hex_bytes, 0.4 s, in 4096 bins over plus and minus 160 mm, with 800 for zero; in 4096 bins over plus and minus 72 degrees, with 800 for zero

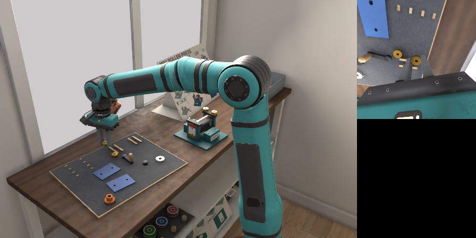R -276 685 1075, 0 100 0, -93 0 36, 24. Camera 740, 1 47 88, 100 -2 0

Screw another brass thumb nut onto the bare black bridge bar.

6D160869C7FF8014BEFFF
